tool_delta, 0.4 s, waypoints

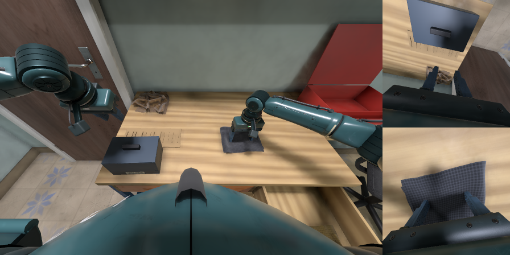R 227 498 371, 0 100 -1, -100 0 -6, 85. L -250 301 310, 0 92 40, -100 0 0, 38. Base. Head 0 49. Camera 1296, 0 75 66, 100 0 0

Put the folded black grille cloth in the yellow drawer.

R501499503500500500500 L500500500 B500500500
